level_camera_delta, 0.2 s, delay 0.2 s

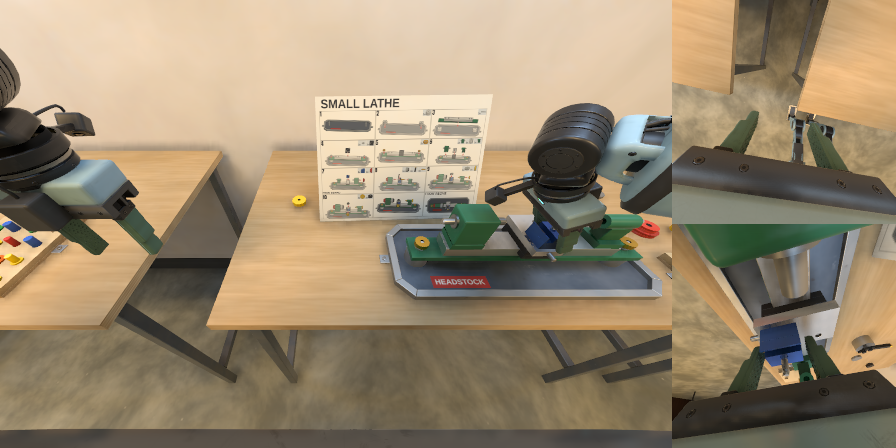R 408 322 284, 50 87 0, 0 0 100, 57. L -297 250 199, 0 100 1, 100 0 1, 69. Base. Head 0 46. Camera 441, 0 72 69, 100 0 0

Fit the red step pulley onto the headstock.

R516465505501496500500
